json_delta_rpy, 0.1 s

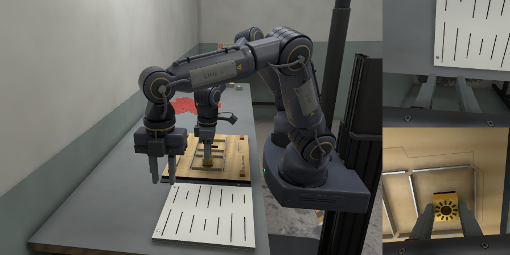R 388 149 33, 0 0 -100, -1 100 0, 35. L 452 499 151, 0 1 -100, -100 0 0, 30. Base. Camera 282 1065 512, 16 -91 -37, -99 -17 -3

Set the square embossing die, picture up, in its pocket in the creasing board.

{"right": {"position": {"x": 0.0, "y": -0.2, "z": -1.7}, "grip": 0.00}}
